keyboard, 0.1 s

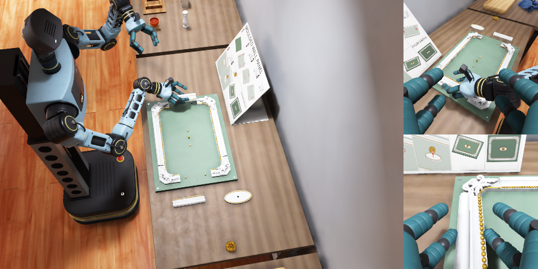R -78 1393 1084, 83 54 14, 17 1 -99, 50, tips 19 -33 131, 19 33 131, -19 23 133, -19 -24 132. L -227 1138 1157, 54 53 -66, -77 0 -64, 63, tips 19 40 131, 19 -39 131, -19 -39 131, -19 39 131. Base. Camera 1486, 1 85 53, 100 -1 0

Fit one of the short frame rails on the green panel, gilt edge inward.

R> f4 x1 L> x1
